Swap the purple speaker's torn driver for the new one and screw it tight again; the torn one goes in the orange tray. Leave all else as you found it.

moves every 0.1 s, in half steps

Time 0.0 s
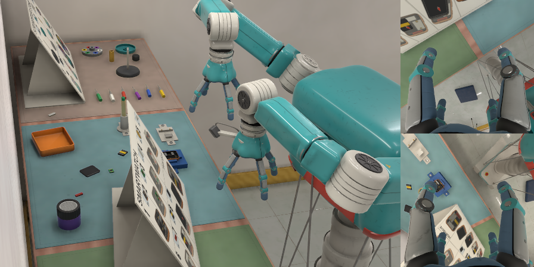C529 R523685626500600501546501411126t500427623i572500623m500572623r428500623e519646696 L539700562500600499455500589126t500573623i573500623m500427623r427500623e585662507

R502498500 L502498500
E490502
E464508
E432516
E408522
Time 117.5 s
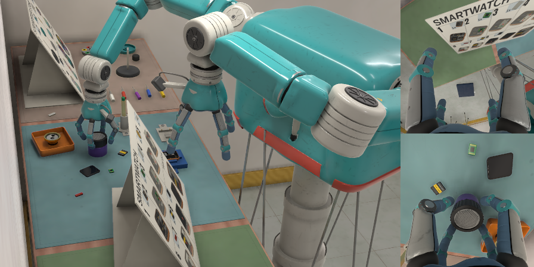C529 R440728646500600500401500511064t500461623i539500623m500539623r461500623e474632693 L510650521500600500439500579126t500573623i573500623m500427623r427500623e567614479

R501498502500392500500
R501498502501392502500
R502498499500392500500e499494498
R500496500500392500500
R500496500498392501500
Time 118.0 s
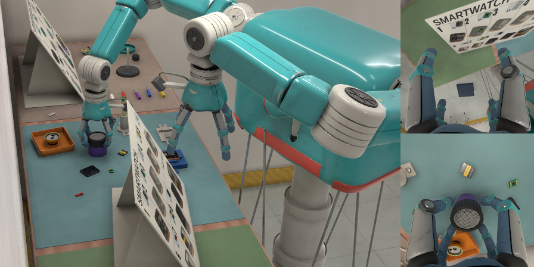C529 R440728646500600500438500421065t500461623i539500623m500539623r461500623e474632692 L510650521500600500439500579126t500573623i573500623m500427623r427500623e567614479

R503498501500392500500
R503498501501390502500
R501498502500390500500
R501498502500392500500
R502498499498394501500
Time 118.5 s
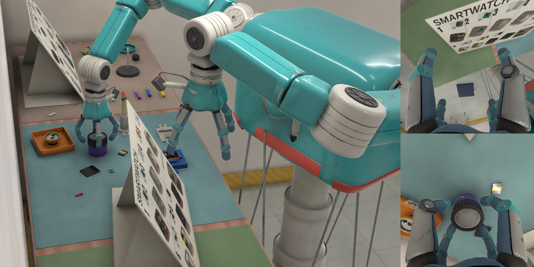C529 R440728646501600500534500406065t500461623i539500623m500539623r461500623e474632693 L510650521500600500439500579126t500573623i573500623m500427623r427500623e567614479

R502498499498406501500
R501498502501422502500e496496495
R501498502501454502500
R500496500500484500500
hold
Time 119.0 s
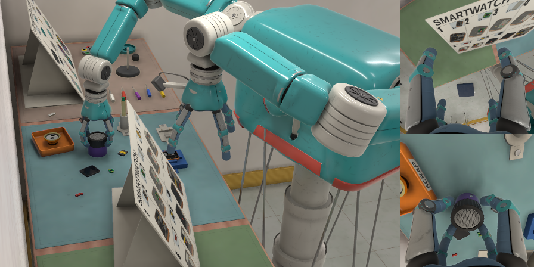C529 R440728646500600500579500439065t500461623i539500623m500539623r461500623e474631692 L510650521500600499439500579126t500573623i573500623m500427623r427500623e567613479

hold
R501498502t500504500i496500500m500496500r504500500
R501500502t500505500i495500500m500495500r505500500
Rt500505500i495500500
Rt500505500i495500500m500495500r505500500
R502498499t500504500i495500500m500495500r505500500
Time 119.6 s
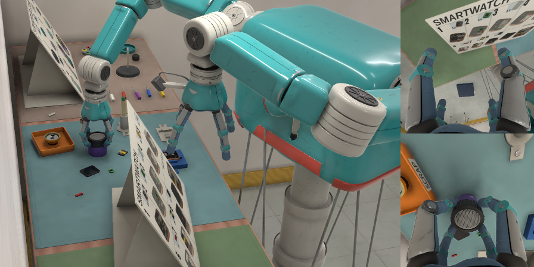C529 R440728646500600500579500439055t500466623i534500623m500534623r466500623e474631692 L510650521500600499439500579126t500573623i573500623m500427623r427500623e567613479

R502500499t500509497i486500496m500486496r513500496
R503508501t500520492i471500487m500471487r529500488
R503518501t500527487i462500479m500462479r537500480
R505522502500504500500t500524490i466500483m500466484r533500484
R505526502499512498500t500522491i468500486m500469486r531500486
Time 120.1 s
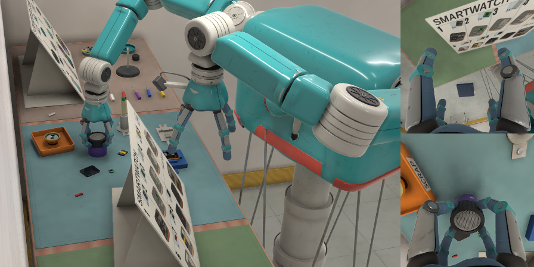C529 R440729646500600500579500439049t500469622i531500622m500531622r469500622e473632692 L510650521500600500439500579126t500573623i573500623m500427623r427500623e567613479

R505526502499532498500t500521491i469500486
R505526502501552497500i470500487m500470487r530500487
R506526504500572496500
R506526504500584496500i469500486m500469486
R506526504501580497500t500522491i468500485m500468485r532500485
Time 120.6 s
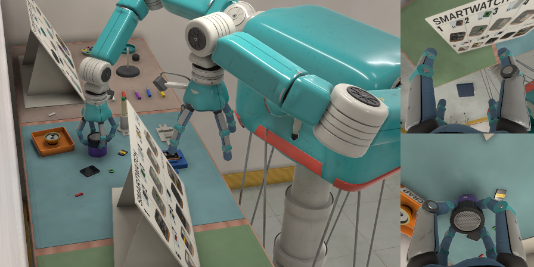C529 R440729646499600500537500407049t500469622i531500622m500531622r469500622e474633692 L511650521500600500439500579126t500573623i573500623m500427623r427500623e567613479

R506526504501570497500t500523490i467500484m500467484
R506526504499568498500r533500484
R506526504499570496500
R504526505500572496500
R506526504500572496500t500524490i466500484m500466484r534500484e495510493
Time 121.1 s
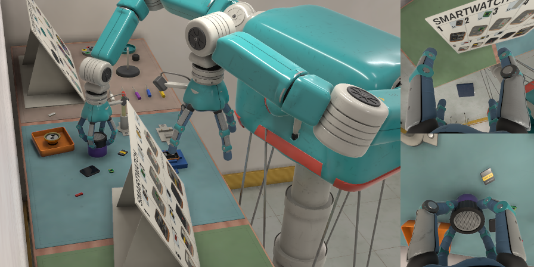C529 R440729646499600499480499402049t500469622i531500622m500531622r469500622e474633693 L511650521500600500439500579126t500573623i573500623m500427623r427500623e567613479

R506526504501572497500i466500483m500466483r534500483e492512490
R506526504501574497500e496510495
R504526505501574497500
R507526506500568496500
R505526507500552496500
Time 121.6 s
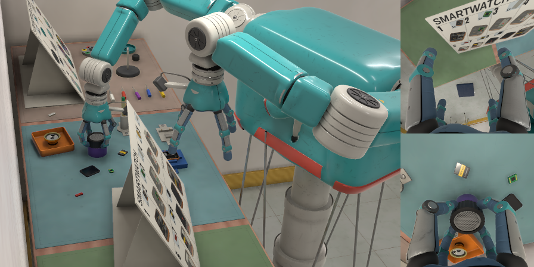C529 R440729645499600500424499435049t500469622i531500622m500531622r469500621e473633692 L511650521500600500439500579126t500573623i573500623m500427623r427500623e567614479

R505526507501536497500
R505526507501528497500
R507526506501524497500
R496500501500494500500
hold
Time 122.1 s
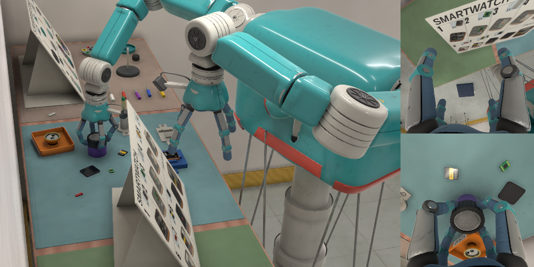C529 R440729645499600500409499459049t500469622i531500622m500531622r469500621e474633692 L511650521500600500439500579126t500573623i573500623m500427623r427500623e567614479

R498504501
hold
hold
hold
R503512503
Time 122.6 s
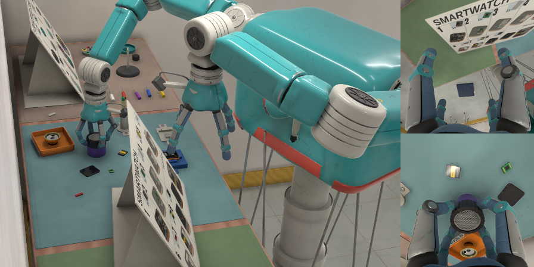C529 R439729645499600500412499453049t500469622i531500622m500531622r469500622e474633692 L510650521500600500439500579126t500573623i573500623m500427623r427500623e567614479

R503522503501502497500
R506532504501504497500m500467484r533500484
R506538504501508497500
R506538504501510497500
R506538504500510496500m500466483r534500484
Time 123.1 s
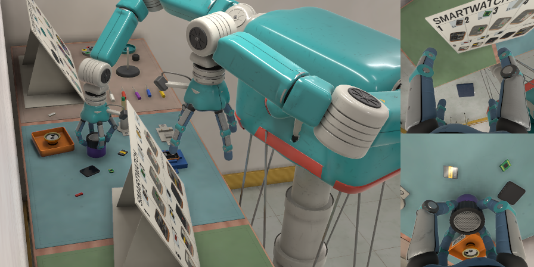C529 R439730645499600500409499458049t500469622i531500621m500531621r469500621e473634692 L511650521500600500439500579126t500573623i573500623m500427623r427500623e567614479

R507538506500510496500
R507538506501512497500t500525489i465500482m500465482r535500483
R507538506501524497500
R507538506500536496500
R507538506500542496500
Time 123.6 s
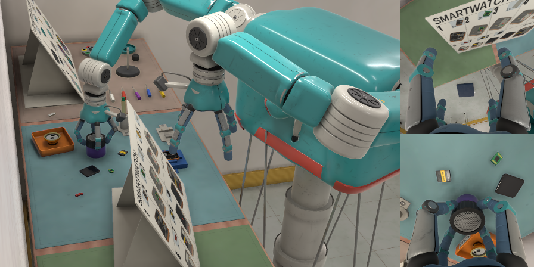C529 R439730645499600500403499474049t500469621i531500621m500531621r469500621e473634692 L511650521500600500439500579126t500573623i573500623m500427623r427500623e567614479

R507536508500542496500i464500481m500464481r536500482
R508536510500526496500t500526488
hold
hold
R507518508
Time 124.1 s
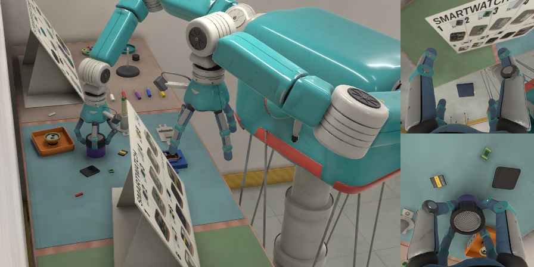C529 R439730645499600499400499492049t500470621i531500621m500531621r469500621e473634692 L511650521500600500439500579126t500573623i573500623m500427623r427500623e567614479

R504498500501504497500
R494474474
R483454447500504500500
R474458420500504500500
R471478406500504500500
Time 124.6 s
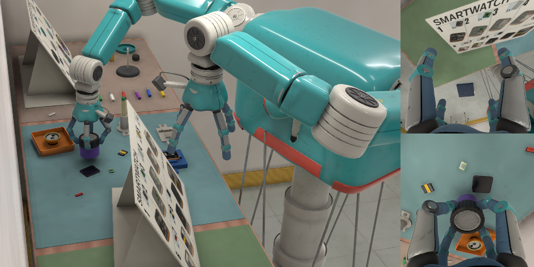C529 R435723632500600500400500496049t500469622i531500622m500531622r469500622e470635687 L510650521500600499439500579126t500573623i573500623m500427623r427500623e567614479

R468492401500504500500e455532426
R468494401500504500500
R472494399500504500500t500525489i464500482m500464482
R479496401500504500500
R489496399498504501500
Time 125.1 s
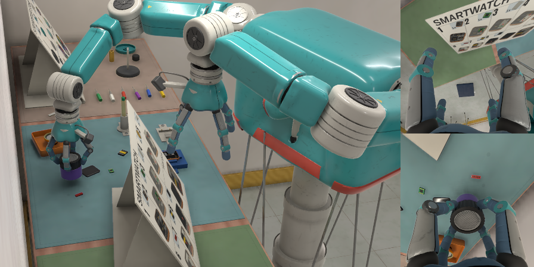C529 R427723604501600500400501499049t500469622i531500622m500531622r469500622e460644666 L510650521500600499439500579126t500573623i573500623m500427623r427500623e567614479

R501496396498504501500
R513498398i465500482m500465482r534500482
R521498397501504502500
R523498398t500524490m500466483r534500483e498512410
R522500400500504500500e505512410
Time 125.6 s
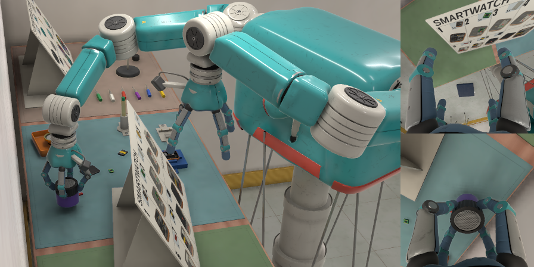C529 R430723578500600501400500502049t500469622i531500622m500531622r469500622e457650642 L510650521500600499439500579126t500573623i573500623m500427623r427500623e567614479

R519512419e509516425
R517524439498504501500i466500483
R509524468
R503516492500502500500t500523490i467500484m500467484r533500484
R503508503
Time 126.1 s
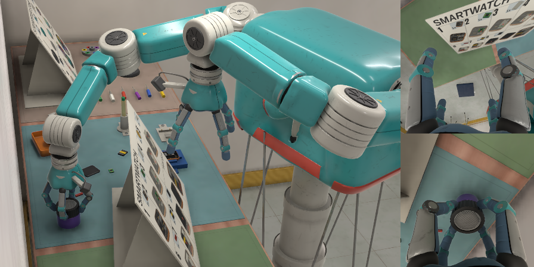C529 R433728565500600500400500506049t500469622i531500622m500531622r469500622e459654629 L510650521500600500439500579126t500573623i573500623m500427623r427500623e567614479

hold
hold
hold
R501500502t500518494i474500490m500474490r525500490
Rt500506499i491500498m500491498r509500498
Rt500499500i501500500m500501500r499500500
